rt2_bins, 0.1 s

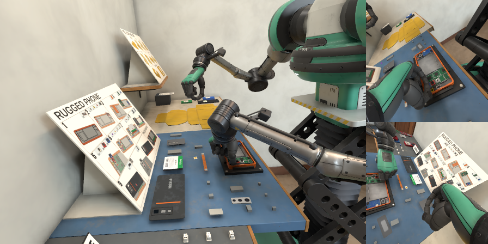R 405 -204 168, -10 12 -99, 74 67 1, 0, tips 17 39 106, 19 51 108, 7 44 68, -10 41 60, -21 41 55. L 322 31 17, -15 0 -99, 0 100 0, 0, tips 18 -39 104, 20 -51 106, 6 -44 69, -9 -41 61, -21 -40 55. Base. Camera 450 574 349, 3 -95 -32, -100 0 -8

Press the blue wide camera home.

0 135 126 124 128 128 123 255 128 125 129 128 131 128 128 128 129 128 129 129 128 128 129 129 130 138 128 127 133 255 128 128 128 128 128 128 128 128 128 128 128 128 128 128 128 128 128 128
